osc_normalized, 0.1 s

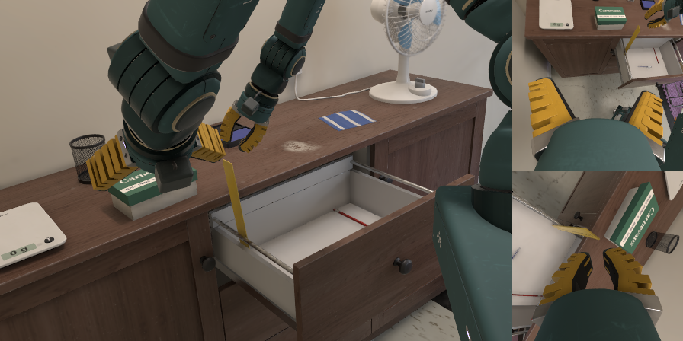R 527 -451 345, 53 5 -85, 84 5 53, 19. L 519 9 499, 36 -65 -67, -86 -51 3, 87. Camera 308 532 734, 17 -89 -42, -99 -15 -8

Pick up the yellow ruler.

[0.006, 0.012, 0.009, -0.021, 0.070, 0.079, 0.63, 0.000, 0.000, 0.000, 0.000, 0.000, 0.000, -1.00]
